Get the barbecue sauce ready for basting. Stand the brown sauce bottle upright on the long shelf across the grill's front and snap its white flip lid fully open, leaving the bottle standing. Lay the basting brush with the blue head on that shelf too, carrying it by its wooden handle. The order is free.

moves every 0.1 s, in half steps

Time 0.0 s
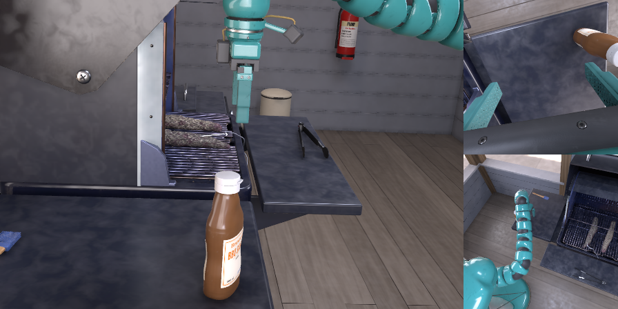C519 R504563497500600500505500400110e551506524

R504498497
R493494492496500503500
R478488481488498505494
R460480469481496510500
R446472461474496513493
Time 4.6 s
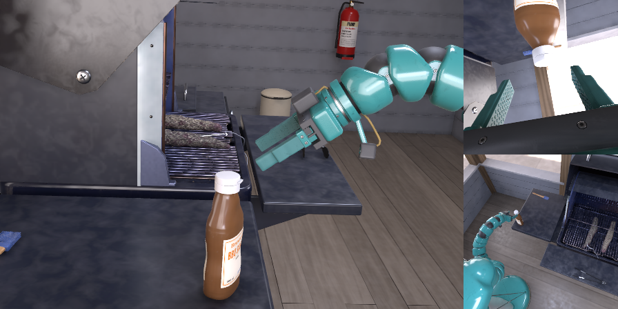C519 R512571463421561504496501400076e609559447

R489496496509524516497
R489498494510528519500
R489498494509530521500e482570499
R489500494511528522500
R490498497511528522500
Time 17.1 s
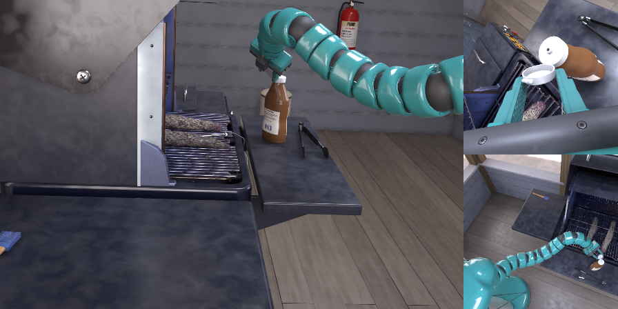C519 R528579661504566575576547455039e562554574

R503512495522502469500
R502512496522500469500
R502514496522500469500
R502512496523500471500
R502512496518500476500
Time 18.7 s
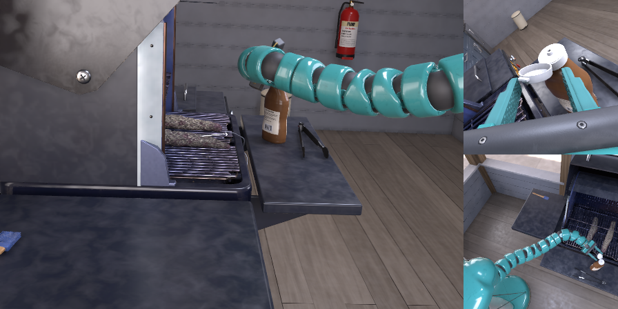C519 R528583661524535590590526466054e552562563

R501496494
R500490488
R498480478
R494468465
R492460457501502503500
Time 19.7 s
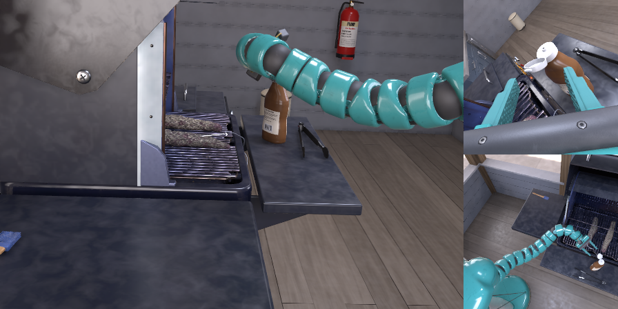C519 R527574647526539589581541459061e552564556

R519516481502520533503
R521516482504520534500
R522516480504520534503
R521520482502518533500
R519520485502518533503
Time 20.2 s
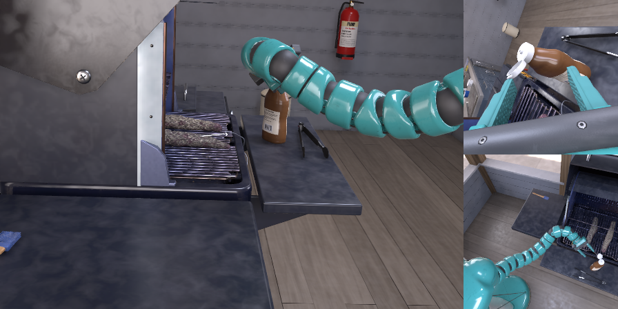C519 R532580642527544585557564448067e556569556

R523520487502520533500
R523522487502520533503
R522520489502520533500
R519520490502518533504
R522522494502518533500
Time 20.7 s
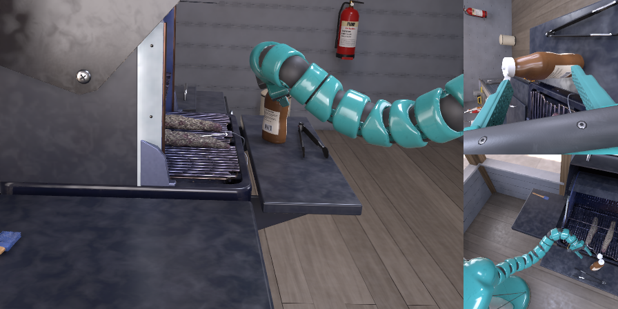C519 R537586639527551582525579443077e561574557

R523522495502520533500
R521522495502520533500
R519522494502518533506
R521520495502518533500
R522518498502518533503
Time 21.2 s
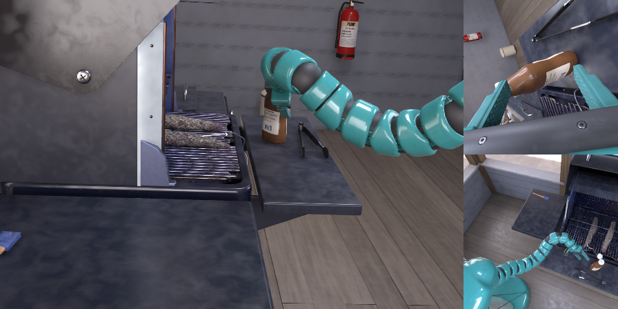C519 R542592638524557579489582444083e566579558

R520522497501518532500
R522526498501518532503
R522522498502518533500
R520520497502518533503e518522496
R519522499502518533500
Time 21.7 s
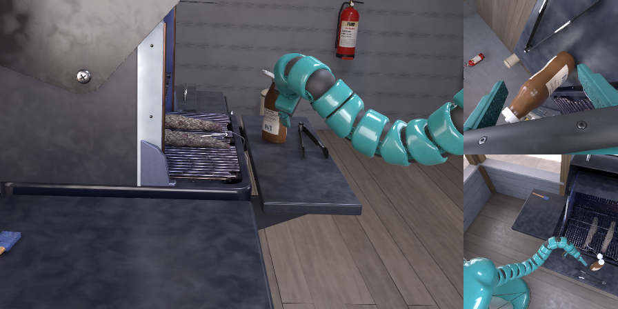C519 R547598638519562576455574451092e573585559

R521522500502518533500
R522520498502518533500
R522522498502518533500
R521522500502518533500
R519520499502518533500
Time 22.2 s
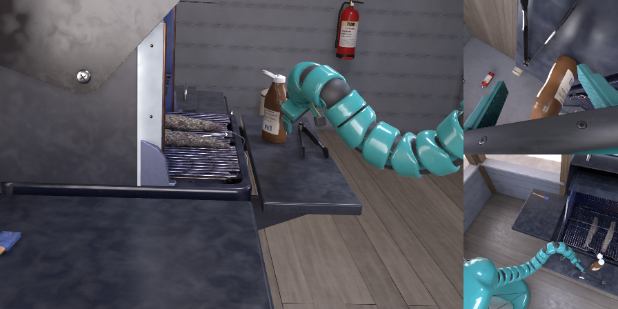C519 R551604638512565575429559461092e579591557

R521520500502520533500
R522522498502518533500
R520522497502518533500
R521520500502518533500
R521522500501518532500
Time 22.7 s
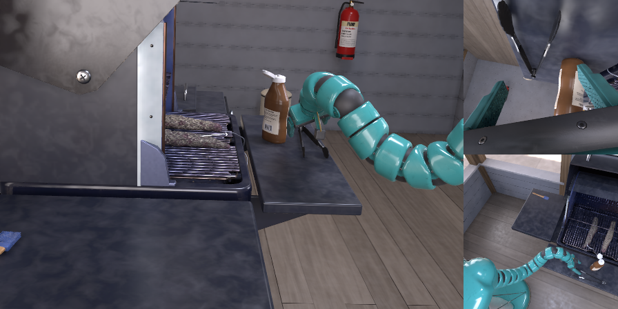C519 R556610638505566575409534476092e586596554

R522520498502518533500
R519516499503518531500
R519516499503516529500
R517518498501512523500
R514512499501510519500
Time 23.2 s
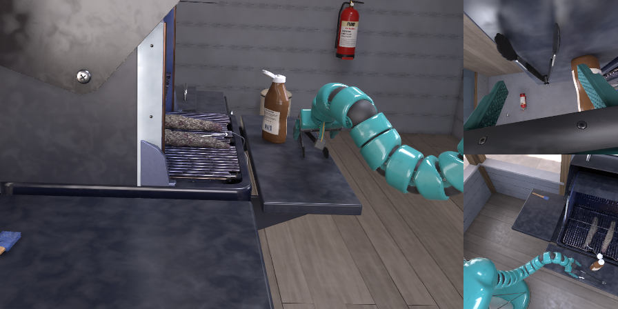C519 R561617638498565576400505493092e592601550

R507504499
R503500499501502503500
hold
hold
hold
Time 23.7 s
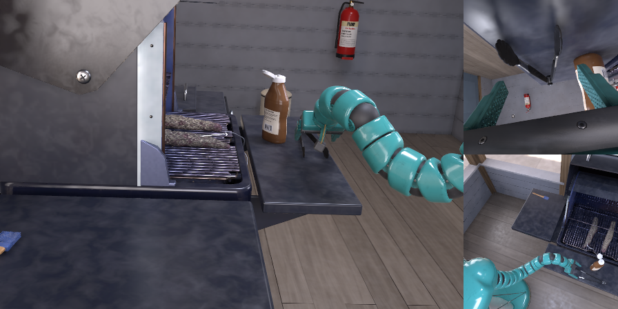C519 R562617638497564577400500496092e593602549

hold
R502498496
R502496496
R502496496
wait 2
R503508499
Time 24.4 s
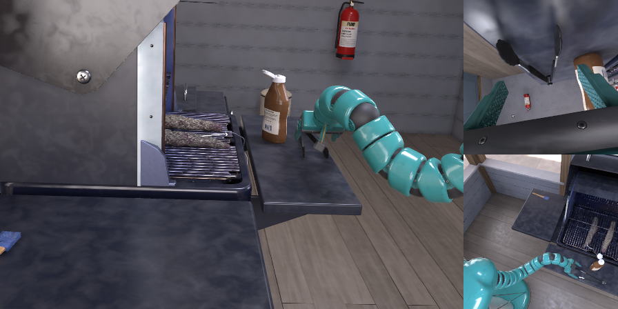C519 R562617638497564577400500496092e593602549

R504520497
R504530497
R504534497500500500497
R504530497
R504522497
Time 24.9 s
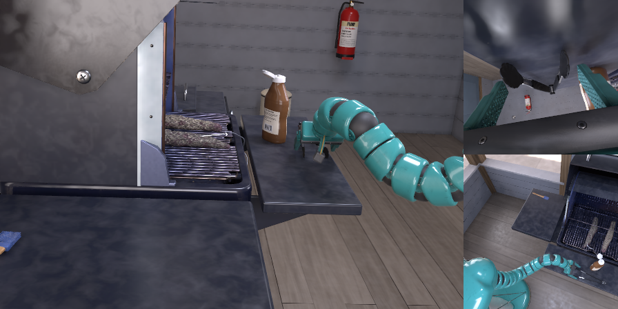C519 R562625638497564576400501496092e595606548

R503514499
R501508498
R502504496
hold
R503498499500500500460
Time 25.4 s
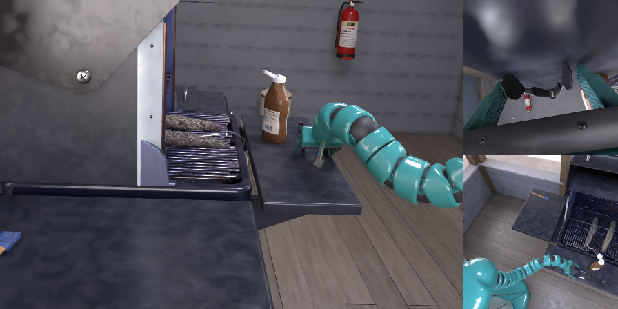C519 R562628638497564576400501496089e595607547

R503498499500500500460
R503498499502500501460
R501498498502500501490e497498496
R502498496500500500490e496496495
R502498496500498500490
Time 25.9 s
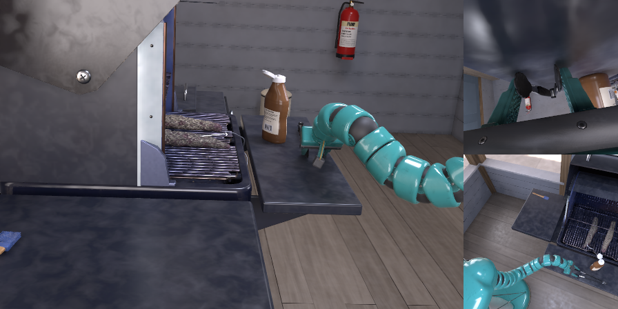C519 R562628638497564577400500496050e595606546

hold
R503498499500500500490
R503498499500500500490
R501496498499500502490
R501496498499500502490
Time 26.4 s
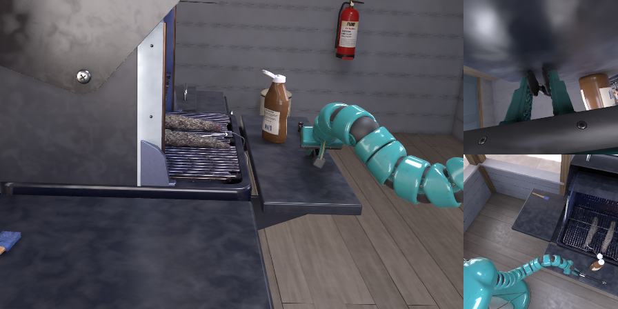C519 R562628638497564577400501495022e595606546

R501498498500500500490
R503498499500500500490
R503496499500500500494
R503498499500500500494
R501498498
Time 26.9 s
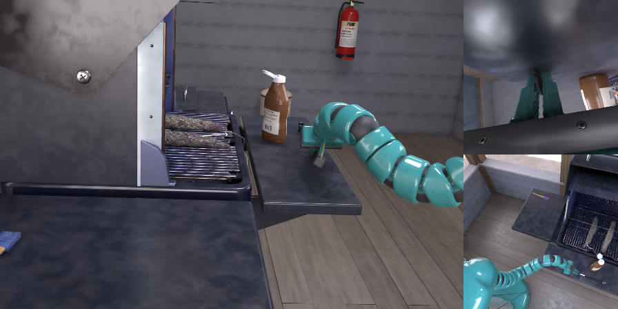C519 R562628638496565576400500495007e595606547

hold
hold
hold
hold
hold
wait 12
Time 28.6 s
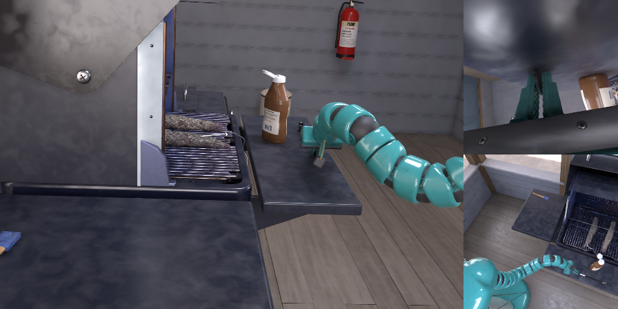C519 R562628638496565576400500495007e595606547

hold
hold
hold
hold
hold
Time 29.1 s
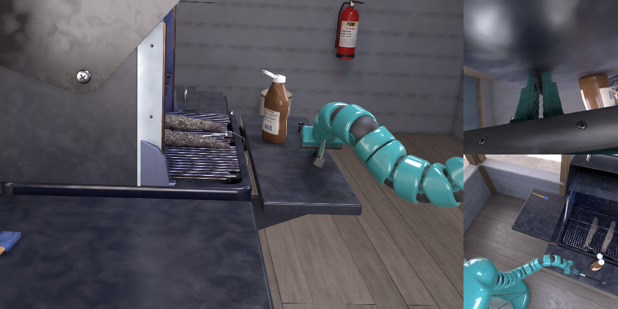C519 R562628638496565576400500495007e595606547

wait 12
R502496496
R502488496
R502480496
R502470496
R503464495
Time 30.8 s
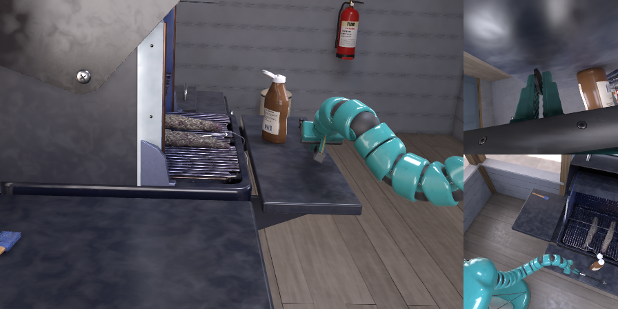C519 R562625637496565576400500495007e594605547

R503460495
R503462495
R502468496
R502476496
R502484496
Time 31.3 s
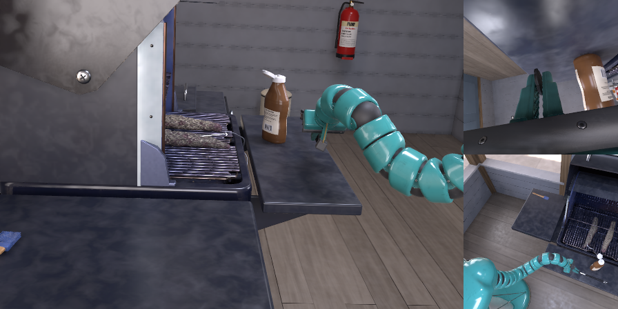C519 R562616636497565576400500495007e593601548

hold
hold
hold
R502494496
R502490492504500500500
R504484484
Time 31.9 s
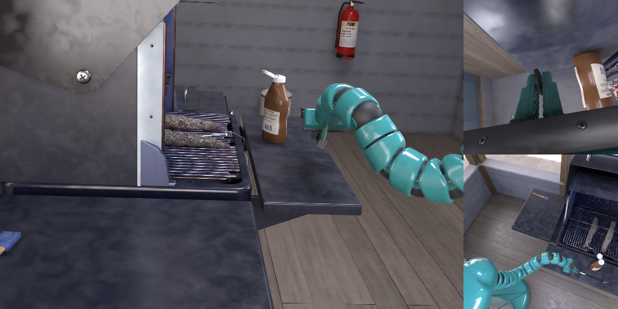C519 R562615635497564577400500495007e593601547

R506476472502500501500
R508468456
R509468441503500499500
R512470427505500498500e500500438
R514474416507500499500e491496408
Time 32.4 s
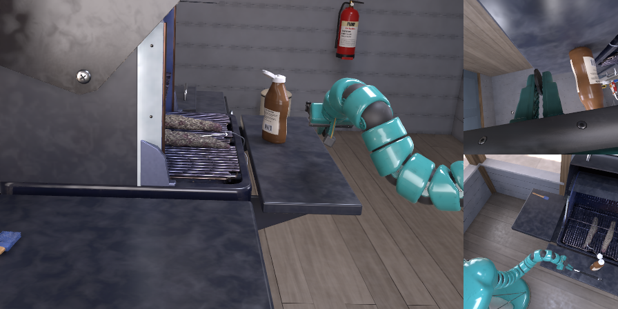C519 R564607621496562578400500495007e593601537

R512484406508498498500e499500397
R508490402508496498500e516508404
R497500401508494498500e521508402
R488504400508490498500e527508405
R479504400508486498500e532510420
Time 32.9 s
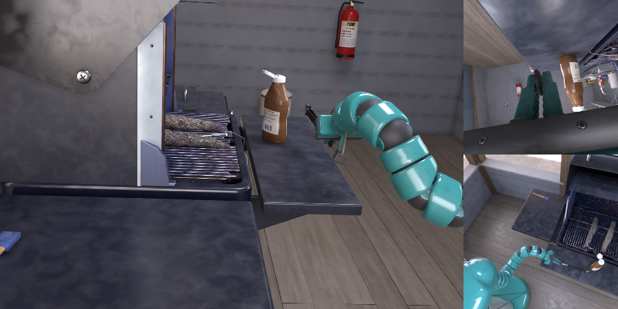C519 R564606597492557582401502489007e597602510

R471502400507484499500
R462502402505480498500
R458502402505478498500
R458500402505476498500
R459498400505472498500
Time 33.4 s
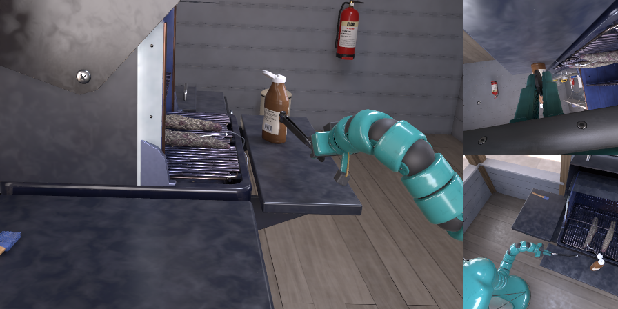C519 R552606569475553581405504469007e606604495

R460496398503472499500e530498450
R461496397503472499500e525494450
R462496395501470498500
R464494396501470498500
R464492396499468497500
